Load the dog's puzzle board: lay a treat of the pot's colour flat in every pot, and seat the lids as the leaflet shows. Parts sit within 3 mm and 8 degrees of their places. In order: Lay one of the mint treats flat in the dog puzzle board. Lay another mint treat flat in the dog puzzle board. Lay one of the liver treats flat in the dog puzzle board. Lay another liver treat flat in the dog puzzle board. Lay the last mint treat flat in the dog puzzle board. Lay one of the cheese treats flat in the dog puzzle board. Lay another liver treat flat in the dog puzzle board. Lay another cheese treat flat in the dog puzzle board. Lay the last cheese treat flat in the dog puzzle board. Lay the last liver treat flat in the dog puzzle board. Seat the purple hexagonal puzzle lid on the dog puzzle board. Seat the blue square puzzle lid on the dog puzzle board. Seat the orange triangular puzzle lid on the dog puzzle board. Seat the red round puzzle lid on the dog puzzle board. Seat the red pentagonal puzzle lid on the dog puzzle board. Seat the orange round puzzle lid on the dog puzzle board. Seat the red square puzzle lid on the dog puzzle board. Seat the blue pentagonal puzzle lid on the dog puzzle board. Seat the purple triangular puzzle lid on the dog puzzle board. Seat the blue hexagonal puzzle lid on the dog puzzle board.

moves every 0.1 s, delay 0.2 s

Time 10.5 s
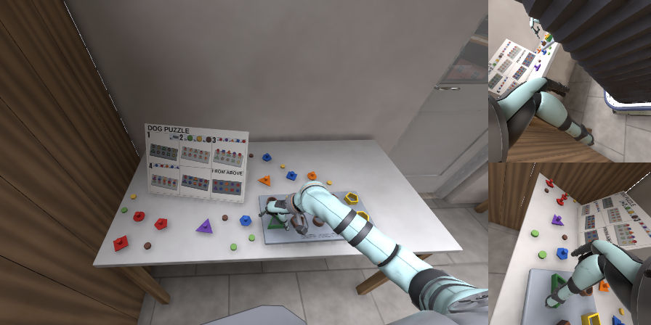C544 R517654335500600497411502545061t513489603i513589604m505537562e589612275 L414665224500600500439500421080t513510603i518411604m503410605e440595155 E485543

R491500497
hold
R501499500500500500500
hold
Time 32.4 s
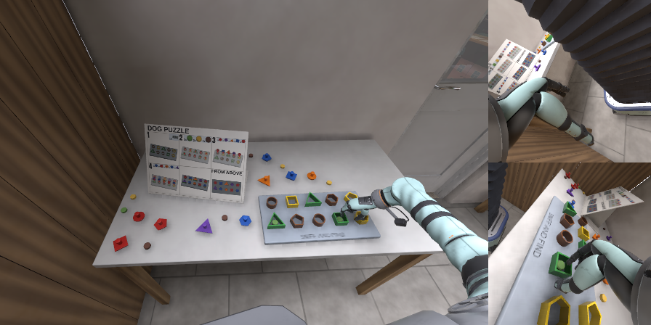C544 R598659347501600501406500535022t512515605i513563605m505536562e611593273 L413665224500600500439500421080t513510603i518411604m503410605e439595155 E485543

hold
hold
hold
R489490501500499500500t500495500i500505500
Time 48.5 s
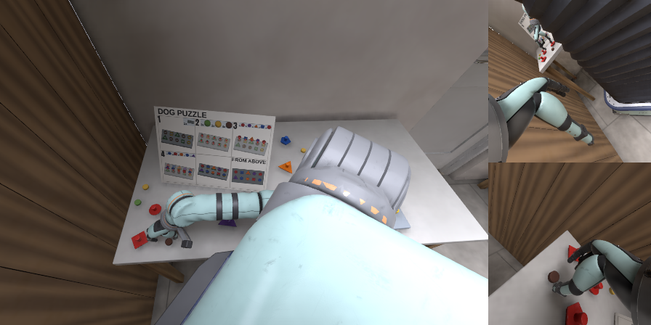C553 R440663299500600500401500488031t513509604i513569605m506536562e535618309 L437662174500600500504500400080t513510603i518411604m503410605e501592138 E445552

hold
hold
R501512501t500507500i500494500
R502524501t500512500i500489500
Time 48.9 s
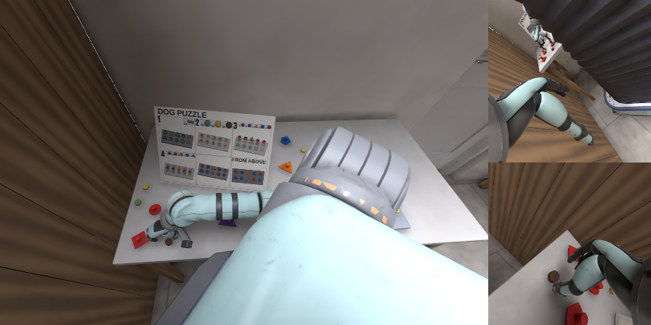C553 R440663300500600500401500488031t513509604i513569605m506536562e535618310 L437662174500600500504500400080t513510603i518411604m503410605e501592138 E445552

R501521500500500501500t500512500i500488500
R500512501t500511500i500488500
R500505501t500510500i501489500
R500501500t500509500i500495500
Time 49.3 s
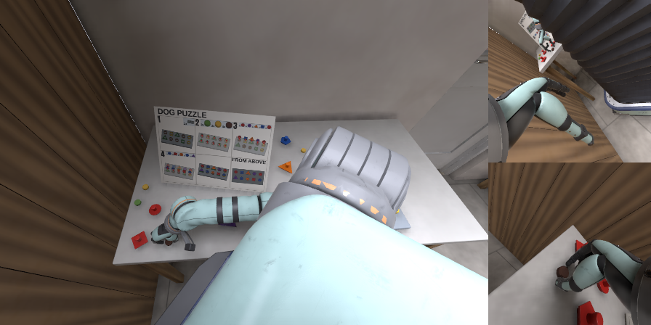C553 R440672300500600500401500488013t513521605i513556605m506536562e535618308 L437662174500600500504500400080t513510603i518411604m503410605e501592138 E445552

Rt500504498i500496498
Rt501512495i502487495m500500498
Rt503519492i504479491m500500497
Rt503521492i504479491
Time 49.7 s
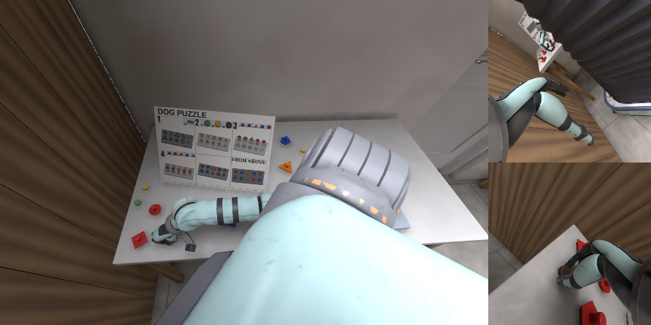C553 R440672300500600500401500488009t512523604i513554605m506536562e535618309 L437662174500600500504500400080t513510603i518411604m503410605e501592138 E445552

R500497501t502522493i503479492m500500497
R500487500t502521493m500500497
R504476501500499500500
R519477504500498500500m500500497
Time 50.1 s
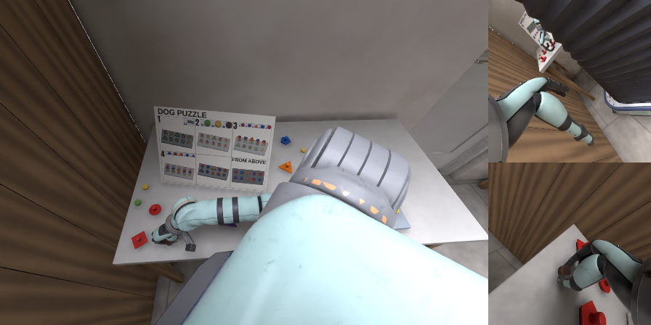C553 R440670300500600500401500488008t513524604i513553605m506537558e535618309 L437662174500600500504500400080t513510603i518411604m503410605e501592138 E445552

R536484507500498500500
R547490508500498500500
R551494509499498500500m500500498
R552496510499498500500
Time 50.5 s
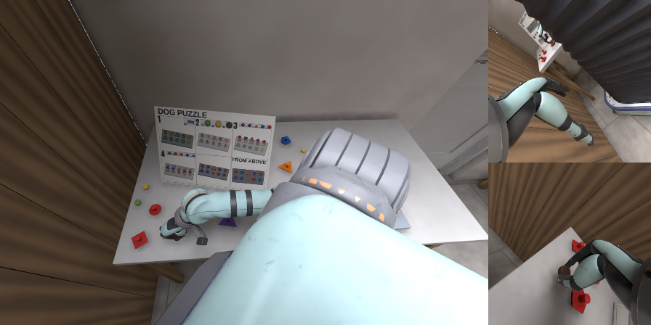C553 R454663302499600501401499485008t513524604i513553605m506537555e549614312 L437662174500600500504500400080t513510603i518411604m503410605e501592138 E445552

R553496510500498499500e548472506
R552496510500498499500t503521492m500501499e546468505
R552497509500497499500e544463507
R552497509
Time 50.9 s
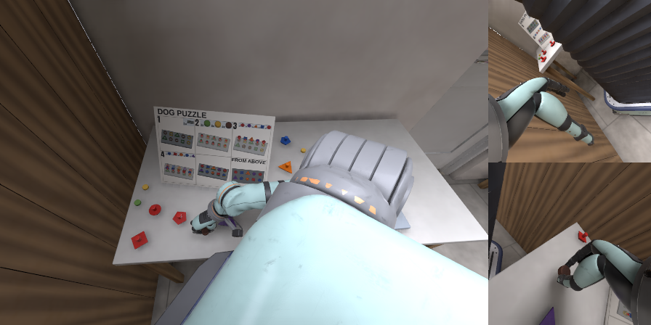C553 R477661306499600500402499482009t513524604i513553605m506537553e570602315 L437662174500600500504500400080t513510603i518411604m503410605e501592138 E445552

R552497510500498500500
R552498510499498500500
R551497510499498500500
R551497510500498500500
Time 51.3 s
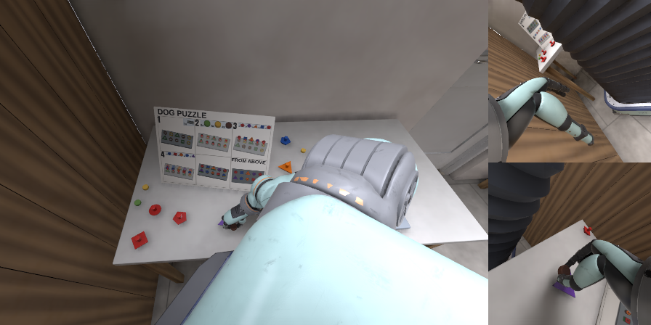C553 R500660309499600500402499479009t513525604i513554605m506538553e586582319 L437662174500600500504500400080t513510603i518411604m503410605e500592138 E445552

R552497510500498499500
R552498510500498499500
R552498510
R552497509500498500500
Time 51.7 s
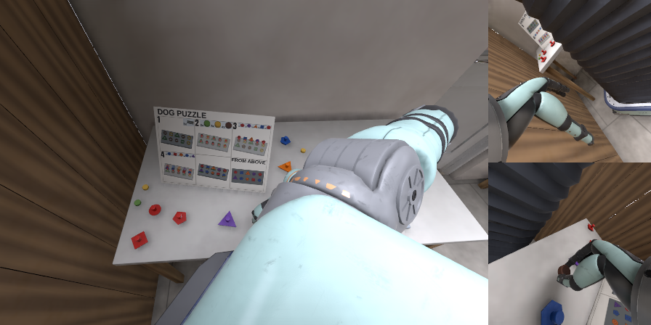C553 R522659313499600500403499476009t514525604i513554605m506538553e590559327 L436662174500600500504500400080t513510603i518411604m503410605e500592138 E445552

R552497509
R552497510500498499500
R552497509t501520493i504478491
R552497508500498500500
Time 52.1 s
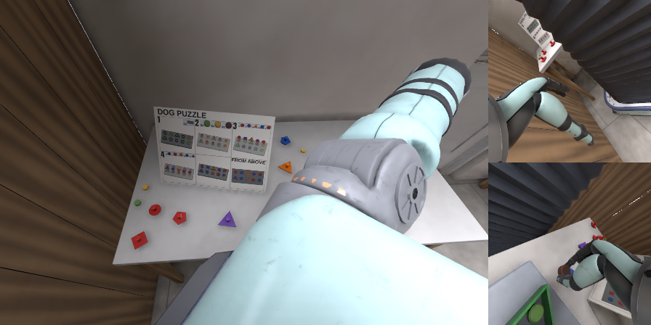C553 R546658317499600500404499474009t514525604i513554605m506538553e585544334 L437662174500600500504500400080t513510603i518411604m503410605e500592138 E445552

R551497508500498500500
R551497508500498499500
R551497508500498499500
R551498508
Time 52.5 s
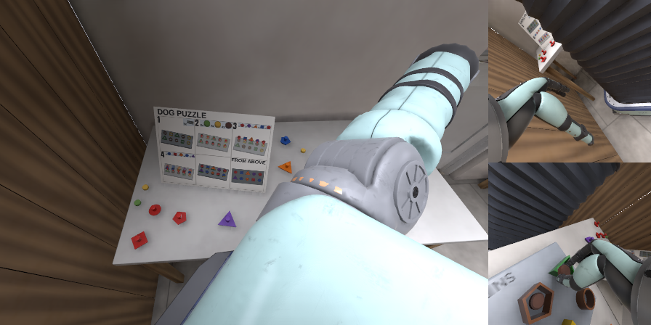C553 R569657320499600500404499471009t514524604i513554605m506538553e585541334 L436662174500600500504500400080t513510603i518411604m503410605e500592138 E445552

R549499507501498499500
R543501505501498499500
R534503504500498500500
R518506503
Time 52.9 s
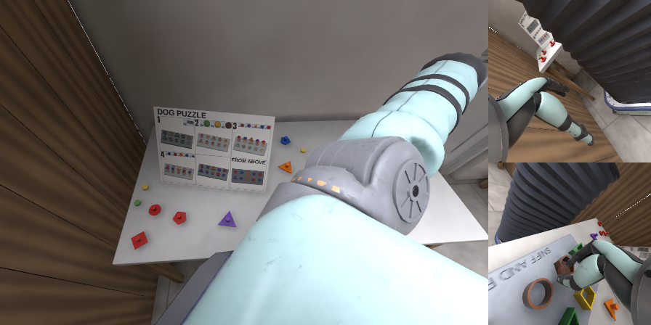C553 R590657323499600500405499468009t513524604i513554605m506538553e589545330 L436662174500600500504500400080t513510603i518411604m503410605e500592138 E445552

R504507501
hold
R498500500
hold
